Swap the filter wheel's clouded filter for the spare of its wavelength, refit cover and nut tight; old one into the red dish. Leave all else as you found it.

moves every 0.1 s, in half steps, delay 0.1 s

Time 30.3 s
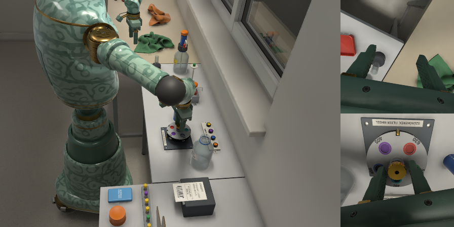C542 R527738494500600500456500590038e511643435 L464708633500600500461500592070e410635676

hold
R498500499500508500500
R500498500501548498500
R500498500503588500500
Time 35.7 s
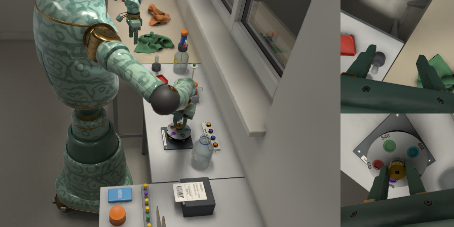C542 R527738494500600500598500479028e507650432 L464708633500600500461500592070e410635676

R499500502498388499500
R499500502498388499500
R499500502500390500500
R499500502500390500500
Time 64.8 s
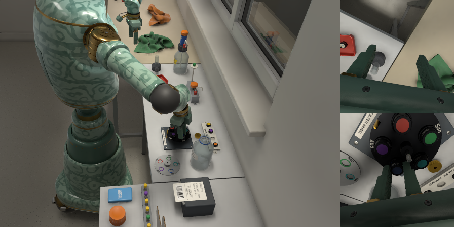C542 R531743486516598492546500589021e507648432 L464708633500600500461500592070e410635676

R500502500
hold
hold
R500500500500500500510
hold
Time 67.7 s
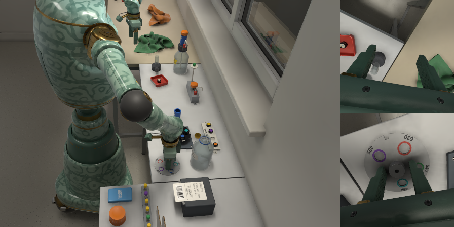C542 R515754454500600500492500600040e486644416 L464708633500600500461500592070e410635676

R500500500500500500460
hold
hold
hold
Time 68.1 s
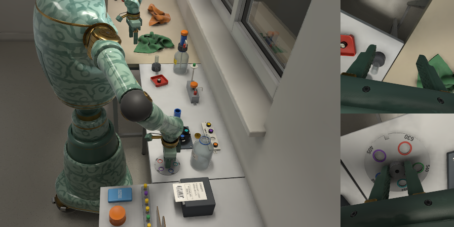C542 R515754454500600500492500600025e486644416 L464708633500600500461500592070e410635676

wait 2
R498466499
R499432502
R502414513
R508412531
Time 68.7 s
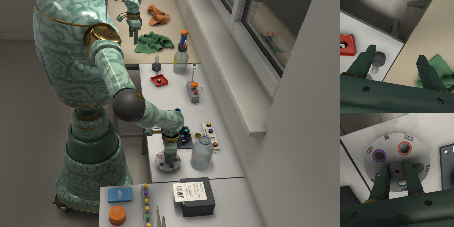C542 R515744454500600500492500600025e481642414 L464708633500600500461500592070e410635676

R516430557
R525454581
R527476596
R529490600
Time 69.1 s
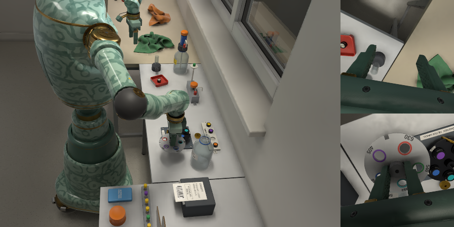C542 R519731468500600499492501600025e482641415 L464708633500600500461500592070e410635676

R529496600
R527500596
R520510577
R515520553
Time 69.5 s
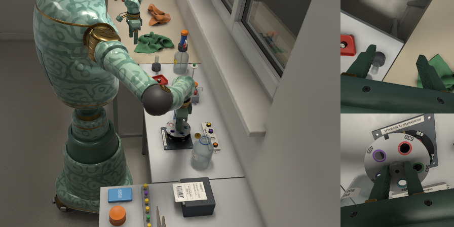C542 R526731489500600499492501600025e501645426 L464708633500600500461500592070e410635676

R507516525
hold
R498498499
hold
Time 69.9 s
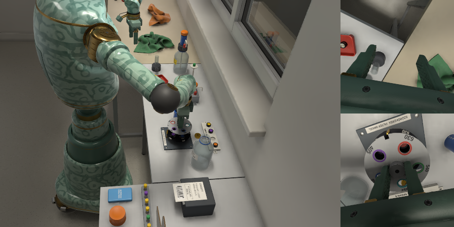C542 R527734494500600499492501600025e507648432 L464708633500600500461500592070e410635676

hold
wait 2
R500498497
hold
hold
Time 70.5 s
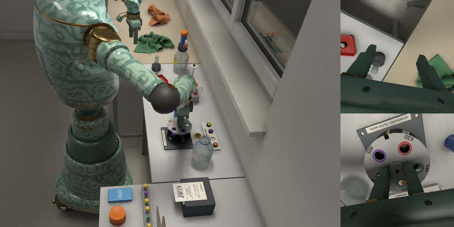C542 R527734494500600499492501600025e507648432 L464708633500600500461500592070e410635676

R500500500
hold
R500502500
R498506499
R497510500
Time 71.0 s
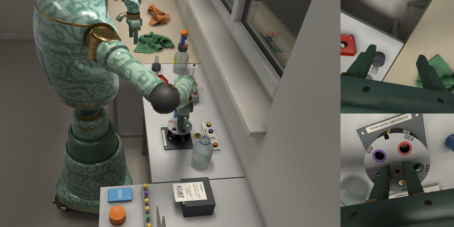C542 R527734494500600499492501600025e507648432 L464708633500600500461500592070e410635676

R499514502
R500512500
hold
R498498499500502500500
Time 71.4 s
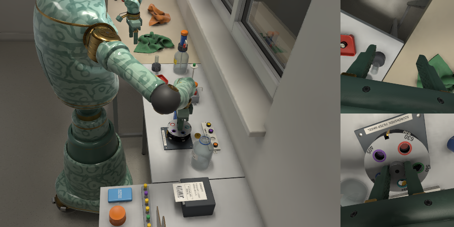C542 R527737494500600499492501600025e507649432 L464708633500600500461500592070e410635676

hold
hold
R500510500e506498505
R500520500
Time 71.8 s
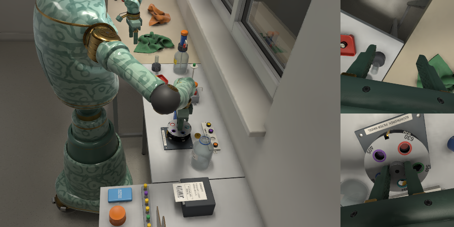C542 R527737493500600499493501600025e507649432 L464708633500600500461500592070e410635676

R500518500
R500512500
R500508500
R500506500
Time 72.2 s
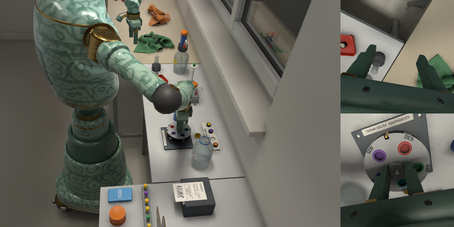C542 R527741494500600499493501600025e508650434 L464708633500600500461500592070e410635676

hold
hold
R500502500500500500517
hold
hold
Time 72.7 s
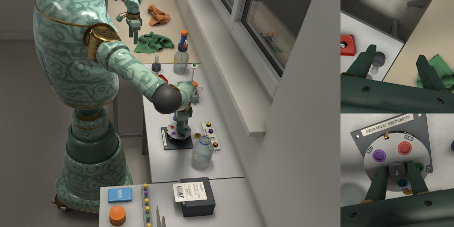C542 R527741494500600499492501600042e508650434 L464708633500600500461500592070e410635676

R498498499
R503484500
R514458502500498500500
R540454506500496500500
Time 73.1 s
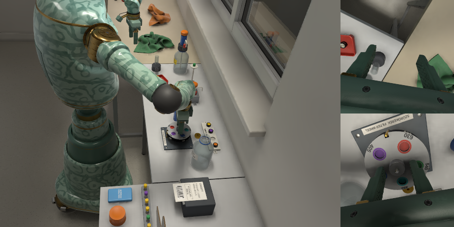C542 R528739494500600499492501600042e508650434 L464708633500600500461500592070e410635676

R570474511500496500500
R586506514500496500500
R584534513500494500500
R566552510501494498500
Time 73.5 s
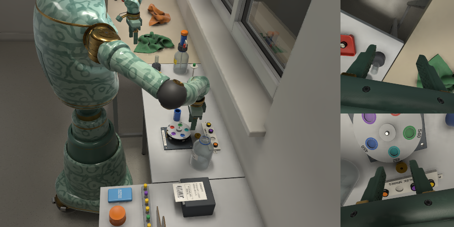C542 R543736496500600499489500599042e512648438 L464708633500600500461500592070e410635676

R536562505501496498500
R513552501
R501526498500498500500
R500506500
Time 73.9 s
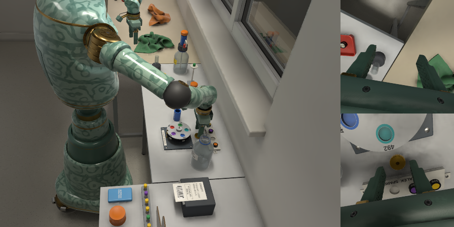C542 R550748497500600500486500599042e516654445 L464708633500600500461500592070e410635676

hold
hold
hold
R497516500501500498497
R497530500501500498497
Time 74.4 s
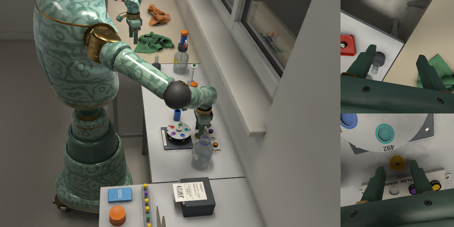C542 R550748497499600500486500599042e517654446 L464708633500600500461500592070e410635676

R500530500
R500522500
R500512500
R498506499
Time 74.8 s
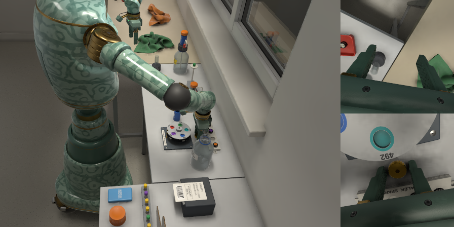C542 R550754497500600500486500599039e517657447 L464708633500600500461500592070e410635676

hold
hold
R500498500500500500461
hold
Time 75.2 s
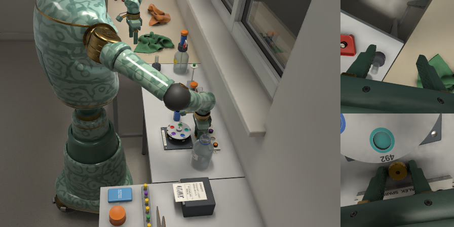C542 R550755497500600501486499599039e517658448 L464708633500600500461500592070e410635676

hold
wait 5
R499500502
hold
hold
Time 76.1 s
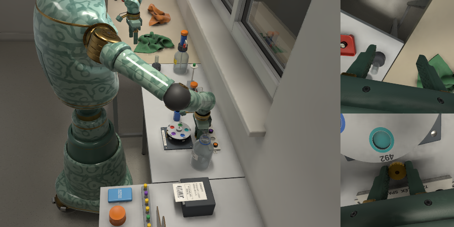C542 R550755497500600500486500599028e517658448 L464708633500600500461500592070e410635676

hold
R497464500500494500500
R493428499500486500500
R480410496500478500500
R461410493499474502500
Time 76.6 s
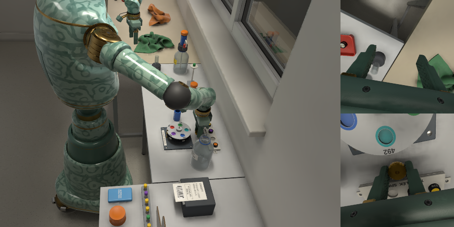C542 R550747497500600501481500598028e516654445 L464708633500600500461500592070e410635676

R434434490497472500500
R413466487499472502500
R413494487500472500500
R427508489500474500500
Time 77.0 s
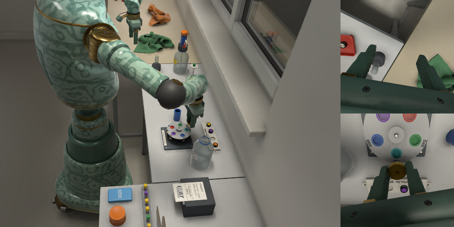C542 R537733495501600500461500592028e510647435 L464708633500600500461500592070e410635676

R458510493
R486504498500496503500
hold
hold
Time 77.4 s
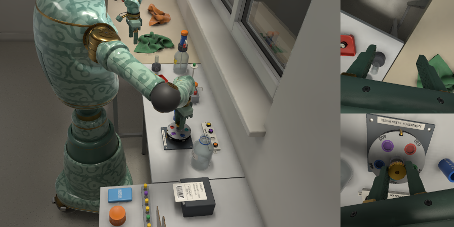C542 R527735494500600500450500587028e507647432 L464708633500600500461500592070e410635676

R501504498
R501508498
R498508499
R498508499
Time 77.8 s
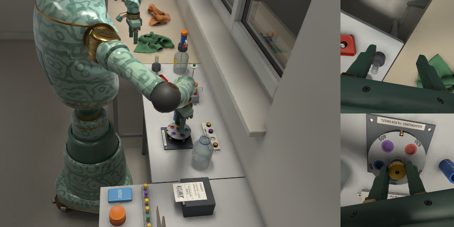C542 R527736494500600500450500587028e507647432 L464708633500600500461500592070e410635676

hold
R498504499
hold
hold
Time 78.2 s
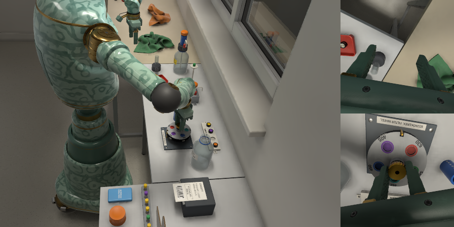C542 R527737494500600500450500587028e507648432 L464708633500600500461500592070e410635676

R497500500500546500500
R497500500500592500500e498502499
R498500499500608500500
R498500499502610501500
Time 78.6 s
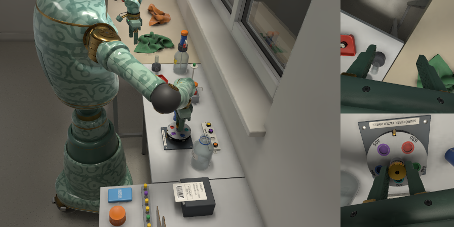C542 R527737494500600500482500598028e507648432 L464708633500600500461500592070e410635676

R498500499502612501500
R498500499502610501500
R498500499502610501500
R498500499502610501500
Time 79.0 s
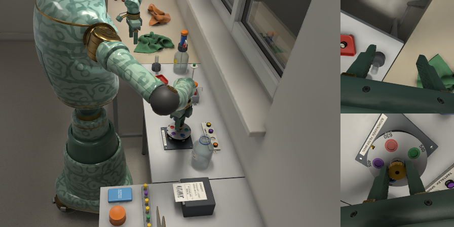C542 R527737494500600500560500580028e506650432 L464708633500600500461500592070e410635676

R498500499503610500500
R498500499503610500500
R498500499502610501500e497502497
R498500499500610500500
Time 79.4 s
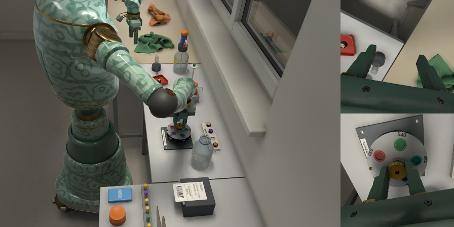C542 R527737494500600500600500509028e505652431 L464708633500600500461500592070e410635676

R498500499500610500500
R498500499502610501500
R498500499502610501500
R498500499502610501500
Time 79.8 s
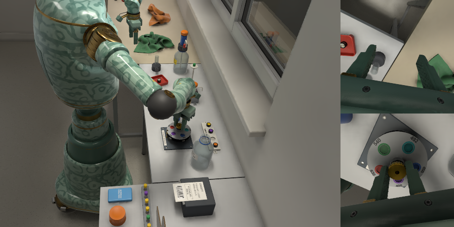C542 R527737494500600500574500432028e504654431 L464708633500600500461500592070e410635676

R498500499502610501500
R498500499502610501500
R498500499503610500500
R498500499503612500500e497502497
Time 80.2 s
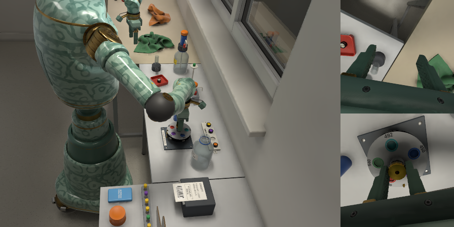C542 R527737494500600499500499400028e503656431 L464708633500600500461500592070e410635676

R498500499502610501500
R498500499502610501500
R498500499503610500500
R498500499503610500500
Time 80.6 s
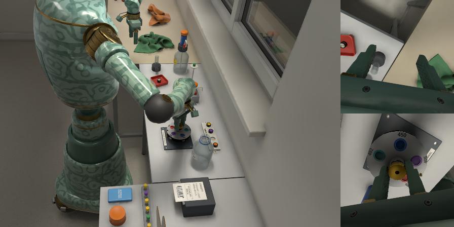C542 R527737494500600499426500433028e503657430 L464708633500600500461500592070e410635676

R498500499503610500500
R498500499503602500510
R498500499500564500500
R500498500500516500500
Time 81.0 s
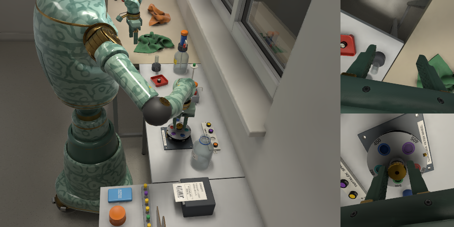C542 R527737494500600500400500508038e501660430 L464708633500600500461500592070e410635676

R502498501500456500500
R500500500500410500500
R500500500500392500500e507484501
R500498500498390499500
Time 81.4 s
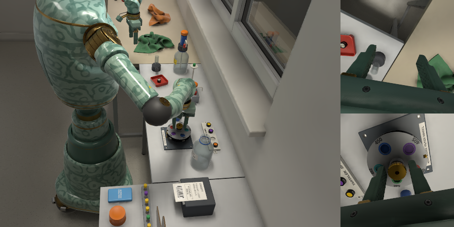C542 R527737494500600500401500484038e501659430 L464708633500600500461500592070e410635676

R500498500500390497500
R497500500500390500500
R498500499500390500500
R500498500498390499500
